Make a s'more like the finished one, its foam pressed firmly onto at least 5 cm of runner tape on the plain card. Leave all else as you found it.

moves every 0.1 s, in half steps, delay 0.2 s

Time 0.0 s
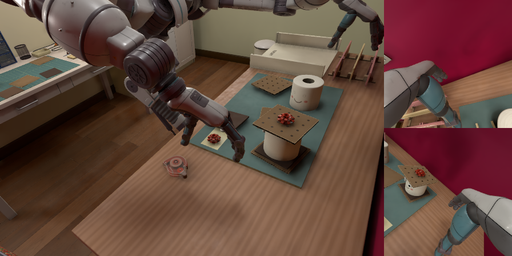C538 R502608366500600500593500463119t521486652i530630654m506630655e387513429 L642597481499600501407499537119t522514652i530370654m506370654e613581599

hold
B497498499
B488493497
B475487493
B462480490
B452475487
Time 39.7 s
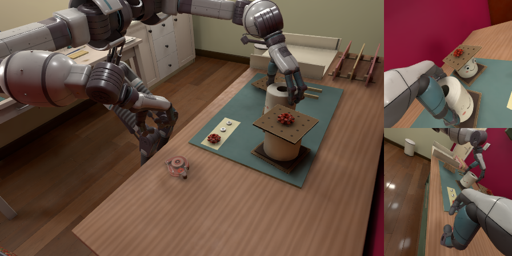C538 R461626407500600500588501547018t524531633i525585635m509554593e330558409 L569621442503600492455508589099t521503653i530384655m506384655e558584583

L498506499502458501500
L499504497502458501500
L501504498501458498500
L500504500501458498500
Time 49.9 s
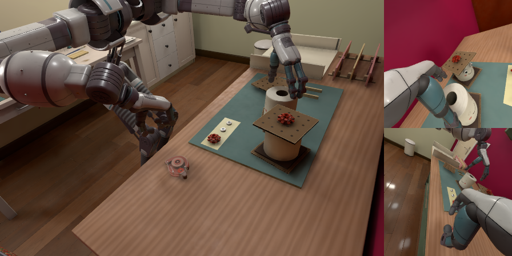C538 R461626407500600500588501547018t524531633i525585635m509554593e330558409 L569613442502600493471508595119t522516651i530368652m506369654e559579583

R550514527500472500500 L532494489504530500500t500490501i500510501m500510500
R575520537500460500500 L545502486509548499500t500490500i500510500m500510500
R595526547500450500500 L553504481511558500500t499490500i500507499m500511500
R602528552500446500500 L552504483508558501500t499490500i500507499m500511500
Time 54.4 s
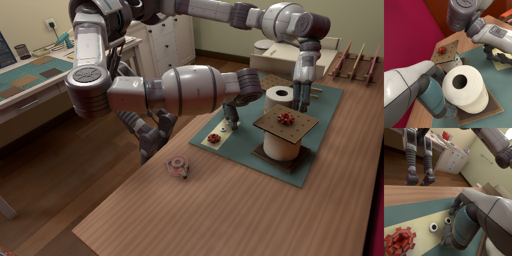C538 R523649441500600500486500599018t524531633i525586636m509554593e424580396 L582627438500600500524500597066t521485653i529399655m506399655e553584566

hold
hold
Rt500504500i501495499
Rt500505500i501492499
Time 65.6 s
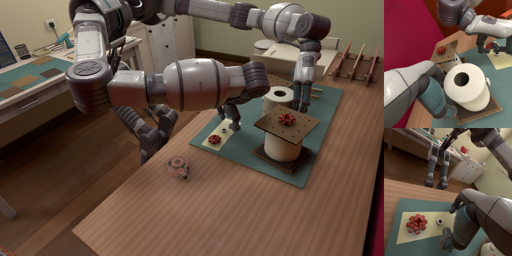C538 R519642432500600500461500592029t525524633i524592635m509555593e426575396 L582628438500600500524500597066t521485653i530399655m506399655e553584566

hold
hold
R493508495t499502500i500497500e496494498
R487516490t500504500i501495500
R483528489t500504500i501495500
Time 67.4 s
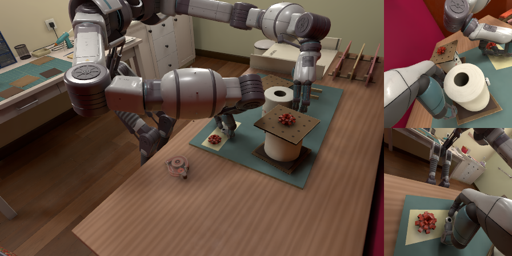C538 R516650430499600500461500592009t525537631i527578633m509554588e424578396 L582628438500600500524500597066t521485653i530399655m506399655e553584566

Rt499498502i499503502m500500508
Rt500498501i500501501
Rt500502500i500497500m500501504
Rt500506498i501493498m500500496
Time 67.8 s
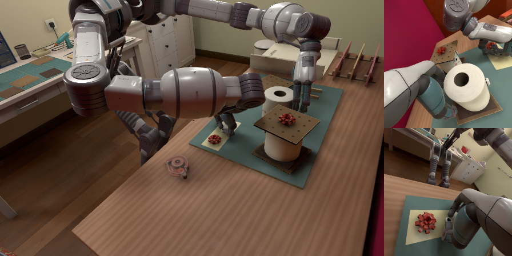C538 R516649430500600500461500592005t525540632i527576634m509554585e424577396 L582627438500600500524500597066t521485653i530399655m506399655e553584566

Rt500501501i500501501m500500502
Rt500501500i500500501m500500503
Rt500503499i500498499m500501501
R501500498m500500497
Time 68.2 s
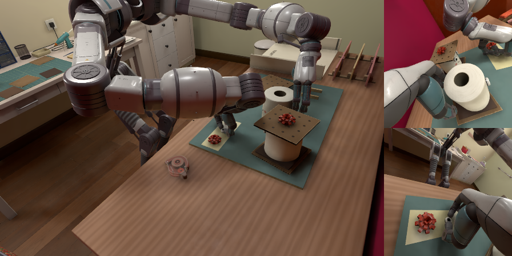C538 R516649430500600500461500592004t524540632i527575635m509554589e424577396 L582627438500600500524500597066t521485653i530399655m506399655e553584566

R502500496t500503499i500497499m500500496
R502496494m500500496
R504494491m500500497
R505492489t500503499i501495498m500500497
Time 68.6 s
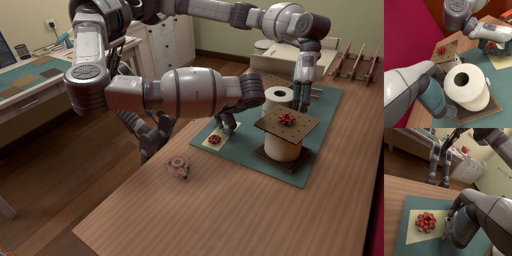C538 R516649430499600500461500592004t524541633i526576635m509554589e424577396 L582628438500600500524500597066t521485653i530399655m506399655e553584566

R504490491t500504499i501494498m500500497
R500484496t501503499i501496498m500500496
R492476499e489484495
R498468506500496489500m500501498
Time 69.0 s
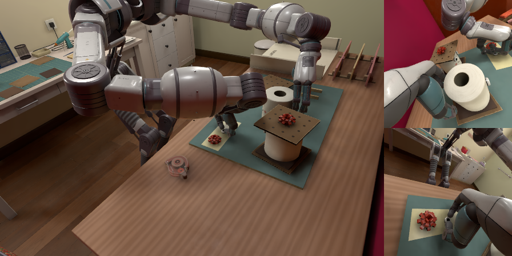C538 R517648428500600500461500592003t524541633i527575635m509554585e424577396 L582628438500600500524500597066t521485653i530399655m506399655e553584566

R514464514501492472500t500503499
R526468521499488454500i500497499
R530472523499486444500
R527478520498484436500t500504498i500496498m500500499e425498487
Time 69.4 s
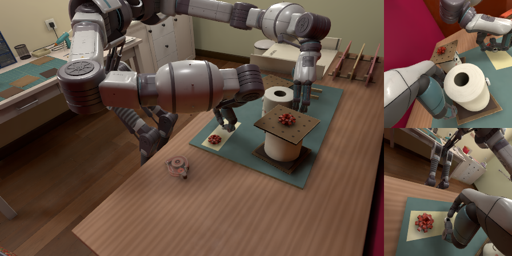C538 R517643428504600500459502591004t525541633i527575635m509555582e421574395 L582628438500600500524500597066t521485653i530399655m506399655e553584566

R525482519498482432500t501505498m500500498
R525484519494484431500t501506498i501495498
R525488519493484432500t501506497i501494497
R526488517491486432500t501507497m500501499
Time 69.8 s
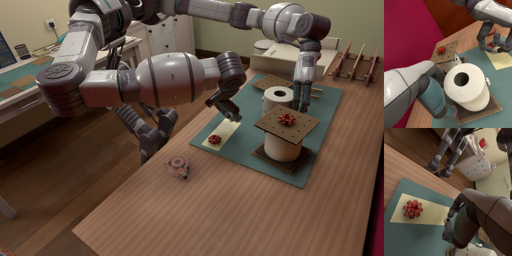C538 R524637433541591501455520587004t524541633i527575635m509555581e407574392 L582628438500600500524500597066t521485653i530399655m506399655e553584566

R526490517489488431500e422514501
R527490518488490430500t501508497i501493497e432510502
R528490520487490432500
R532490522489492433500
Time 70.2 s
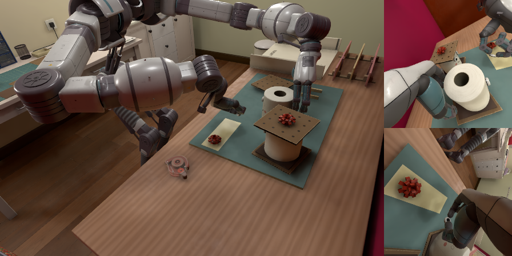C538 R532633437581559503463547580004t524541633i527575635m509556579e393578392 L582628438500600500524500597066t521485653i530399655m506399655e553584566

R535490521487496436500
R532492517490498446500
R524492514492498462500
R516496509496500479500
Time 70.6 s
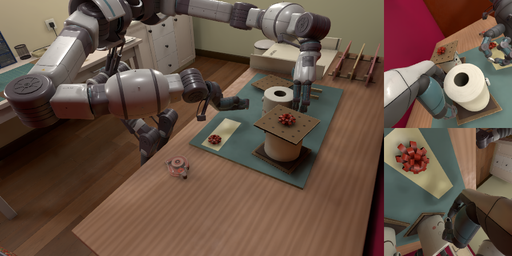C538 R538629441597523505481564574004t524541634i526575636m509556579e384582393 L582627438500600500524500597066t521485653i530399655m506399655e553584566

Rt501506497i501494497
Rt501504498i501496498
Rt501503498m500499501
hold
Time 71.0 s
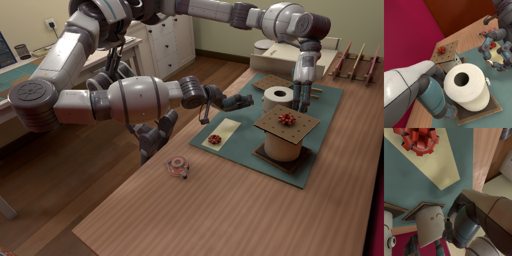C538 R543627443600501504496571570004t524541634i526575636m509556579e384585394 L582628438500600500524500597066t521485653i530399655m506399655e553584566

Rm500499502
R508502497496498498500t500504499
R516506493490496498500
R527510487481492499500e529500499
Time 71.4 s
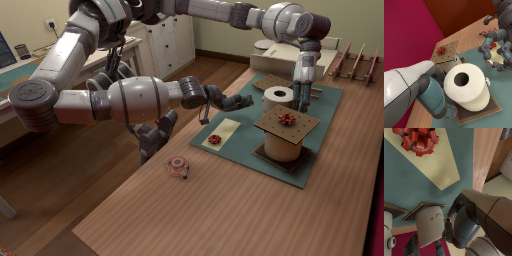C538 R543627443600501504496571571004t525541633i527575635m509555580e384586394 L582628438500600500524500597066t521485653i530399655m506399655e553584566

R535510484477490499500
R540508486479490498500
R537508494486494498500
R529504497m500500501
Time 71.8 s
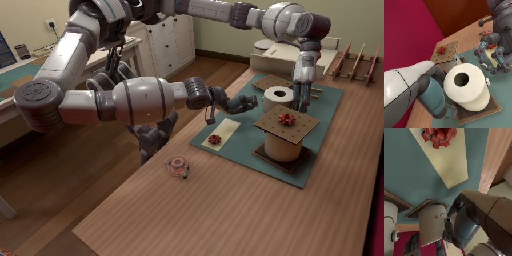C538 R548628441600500509494578562004t524541634i527575635m509555581e388586394 L582627438500600500524500597066t521485653i530399655m506399655e553584566

R521500502497500501500
R515500500
R514500502
hold
